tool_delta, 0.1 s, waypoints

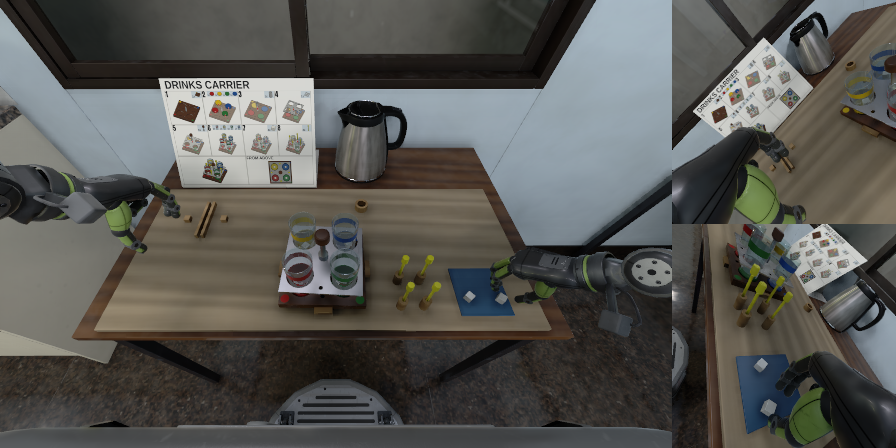R 363 525 237, 0 100 0, -73 0 68, 30, tips 15 24 124, 23 69 126, 6 69 126, -10 40 66, -21 39 59. L -316 370 285, 0 100 0, -26 0 -97, 64, tips 15 -7 125, 23 -86 126, 6 -87 126, -10 -40 66, -22 -39 59. Base. Head 0 52. Camera 585, 0 78 62, 100 0 0

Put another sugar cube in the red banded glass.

R501500521500500500501t500500500i500500500m500500500r500500500l500500499 L499499500500500500501t500500500i501500500m500500500r500500500l500500499 B500500500 E497498
